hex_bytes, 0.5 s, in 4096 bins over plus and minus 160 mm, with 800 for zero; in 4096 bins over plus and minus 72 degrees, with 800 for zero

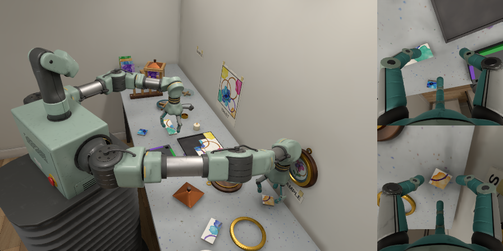R 396 814 677, 0 100 0, 98 0 -19, 72, tips 0 -44 147, 38 22 147, -38 22 147. L -35 786 1082, 0 100 0, 52 0 -86, 85, tips 0 51 147, 43 -25 146, -44 -25 147. Base. Camera 876, 3 59 81, 100 -6 0

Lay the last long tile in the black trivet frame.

8008008008008008007EA8008008008008008008008008008935E88258048083FD67A800800800800800800800800800800800800
